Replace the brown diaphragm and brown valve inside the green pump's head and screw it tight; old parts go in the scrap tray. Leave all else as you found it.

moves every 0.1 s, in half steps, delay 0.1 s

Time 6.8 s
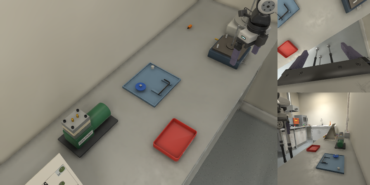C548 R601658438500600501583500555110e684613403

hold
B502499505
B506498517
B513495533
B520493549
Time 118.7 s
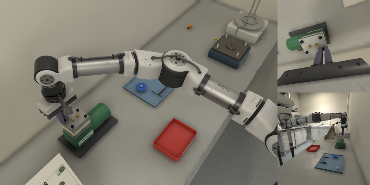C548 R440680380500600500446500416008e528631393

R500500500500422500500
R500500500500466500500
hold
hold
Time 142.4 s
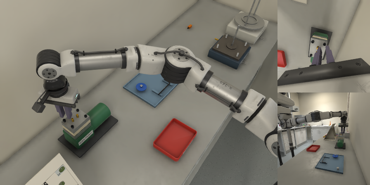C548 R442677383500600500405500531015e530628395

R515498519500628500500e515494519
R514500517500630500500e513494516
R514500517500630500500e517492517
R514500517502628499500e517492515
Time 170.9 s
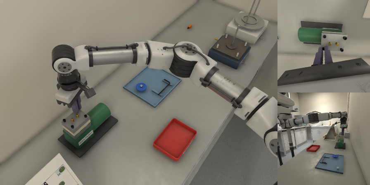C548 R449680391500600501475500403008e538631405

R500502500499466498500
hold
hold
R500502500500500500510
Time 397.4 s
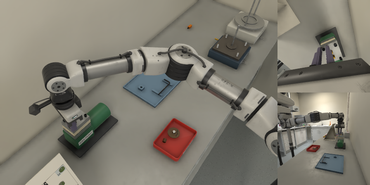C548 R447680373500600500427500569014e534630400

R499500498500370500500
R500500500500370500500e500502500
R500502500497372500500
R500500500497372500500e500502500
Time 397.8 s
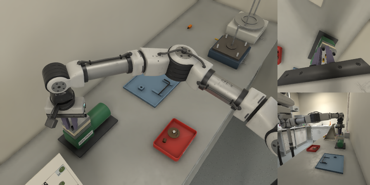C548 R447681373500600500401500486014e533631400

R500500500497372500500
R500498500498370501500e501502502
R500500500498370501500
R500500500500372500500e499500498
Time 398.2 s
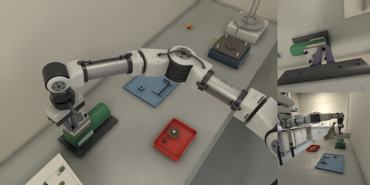C548 R447680373500600499448499414014e533632400

R500502500500398500500
R500500500500446500500
hold
R500500500500498500500
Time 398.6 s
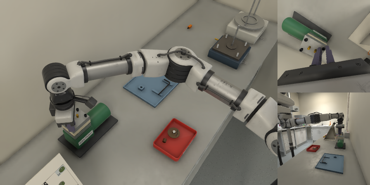C548 R447681373500600500514500401014e533632400

R500500500
hold
R500500500500502500486
hold
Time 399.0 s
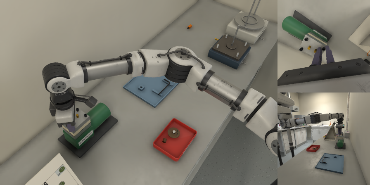C548 R447680373500600500515500401014e533632400

R500500500500500500500
hold
hold
hold
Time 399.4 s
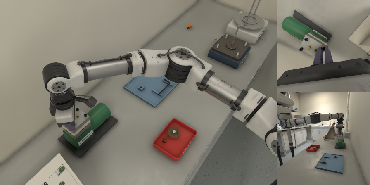C548 R447680373500600500514500401009e533632400

R500500500500508500500
R500500500500550500500
R500500500500596500500e500496500
R500500500500622500500
R500500500503628500500e503492500
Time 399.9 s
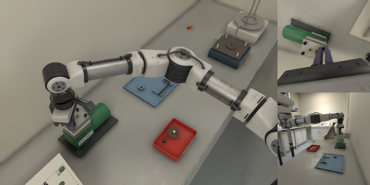C548 R447680373500600500482500402009e533632400

R500500500503628500500
R500500500502628499500e502490499
R499500498500628500500
R499500498502630499500e500492497
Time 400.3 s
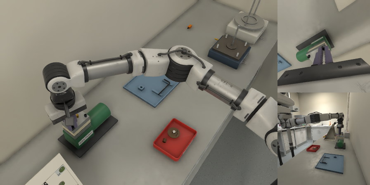C548 R447681374500600500413500451009e533631400

R499500498503630500500
R499500498503628500500e502492499
R499500498501628502500
R499500498501628502500e500494500
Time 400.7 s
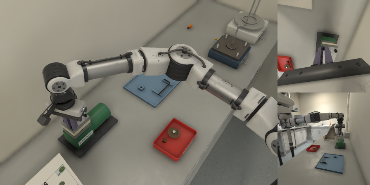C548 R448681374500600500407500538009e534630400

R497500500501628502500e503490500
R497500500501628502500
R497500500501630502500e499494498
R497500500501630502500e502488499
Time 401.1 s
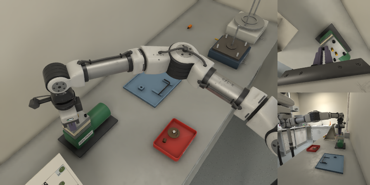C548 R448681373500600500471500596009e534628400

R497500500501630502500
R497500500501628502500
R496500501501628502500e502490499
R496500501501628502500
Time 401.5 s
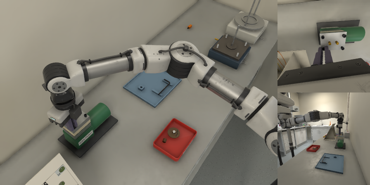C548 R448681373500600500557500582009e534627399

R497500503503630500500e499486496
R497500503503630500500
R498500501503630500500e500488497
R498500501501628502500
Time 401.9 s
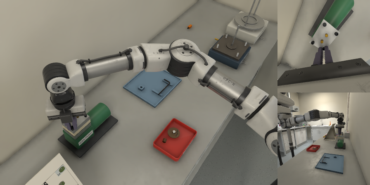C548 R448681373500600500600500508009e534625399

R498500501501628502500e500484497
R498500501503620500500
R498500501503580500500
R498500501500534500500
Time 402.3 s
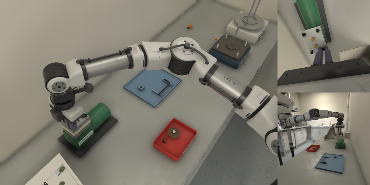C548 R447681373500600500570500428009e534623398

hold
hold
R498498501501500502510
R498498501501500502506
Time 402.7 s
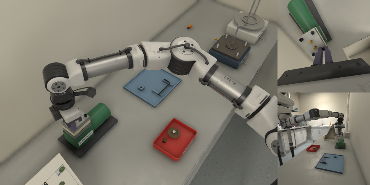C548 R447681373500600500558499419008e534623398

hold
R500500500500498500500
hold
hold
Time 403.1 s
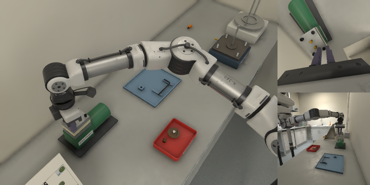C548 R447681373500600500558500419014e534622398

R500500500500492500500
R500500500500450500500e500500500
R500500500499404498500
R500500500499378498500e498512501
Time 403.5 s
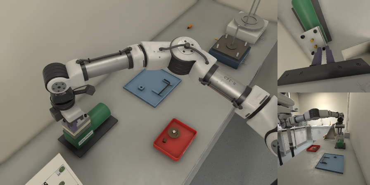C548 R447681373500600500574500433014e534623399

R500500500497372500500
R500500500498372501500e501508504
R500500500498372501500
R500500500500370500500e500504500
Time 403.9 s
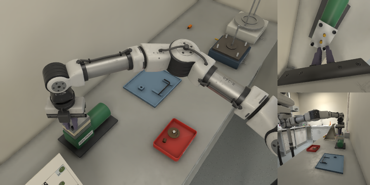C548 R447681373500600500599500515014e534625399

R500502500499370498500
R500500500499372498500e499506498
R500500500497372500500
R500500500498372501500e498504501
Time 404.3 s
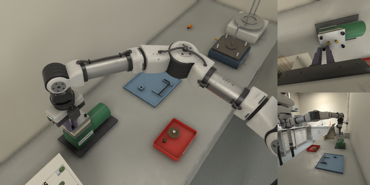C548 R447681373500600500551500586014e534627399

R500500500498370501500
R500500500500370500500
R500500500500370500500e497510500
R500500500500372500500
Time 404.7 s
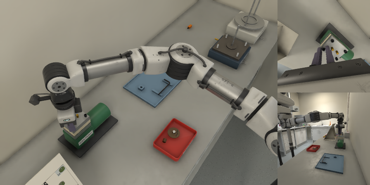C548 R447681373500600500464500593014e534629400

R500500500497372500500e500502500
R500500500497372500500
R500500500500372500500e500502500
R502500499500370500500
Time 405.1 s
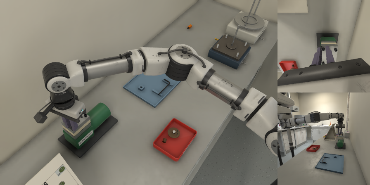C548 R447681373500600499405500531014e533630400

R500500500500370500500e500502500
R500502500497372500500
R500500500498372501500e498502501
R500500500498370501500
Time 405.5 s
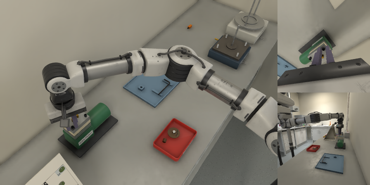C548 R447681373500600500416500445014e533631400

R500498500498370501500e501502502
R500500500499372498500
R500500500500380500500e500502500
R500502500500420500500
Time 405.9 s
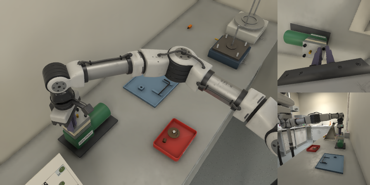C548 R447681373500600500490500400014e533632400

hold
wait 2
R500500500500500500485
hold
hold
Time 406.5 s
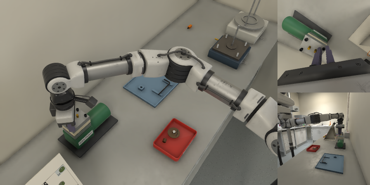C548 R447681373500600500515500401014e533632400

hold
hold
hold
R500500500500526500500
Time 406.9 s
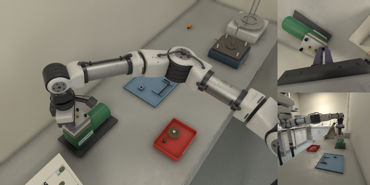C548 R447681373500600500515500401008e533632400

R500500500500574500500e499492498
R500500500500612500500
R500500500500626500500
R500500500503628500500e500498500
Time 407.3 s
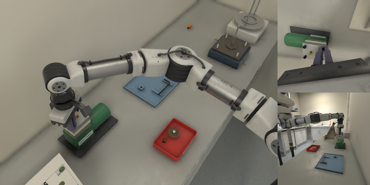C548 R447681373500600500462500408008e533632400

R500500500503630500500e499490498
R499500498502630499500
R499500498500628500500e499494498
R499500498500628500500
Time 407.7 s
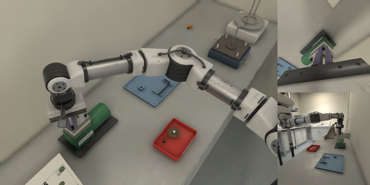C548 R447681374500600500404500472008e533631400

R499500498503628500500e502490499
R499500498503630500500
R499500498503630500500e502492499
R497500500501628502500
